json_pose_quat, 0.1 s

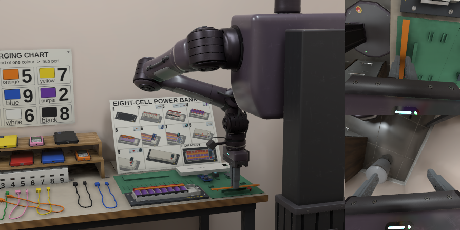R 559 -333 173, 0 0 -100, 90 43 0, 110. L 296 49 35, 0 0 -100, 100 -1 0, 11. Base. Camera -1245 680 576, 95 -26 -18, -27 -96 -1
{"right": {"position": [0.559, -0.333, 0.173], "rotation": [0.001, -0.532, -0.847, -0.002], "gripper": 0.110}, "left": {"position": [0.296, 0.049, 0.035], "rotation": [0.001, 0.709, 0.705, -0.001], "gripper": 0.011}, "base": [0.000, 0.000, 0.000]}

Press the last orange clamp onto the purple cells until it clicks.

{"right": {"rotation": [0.000, -0.531, -0.847, -0.002]}, "left": {"position": [0.300, 0.077, 0.053], "rotation": [0.001, 0.710, 0.705, -0.001], "gripper": 0.000}}
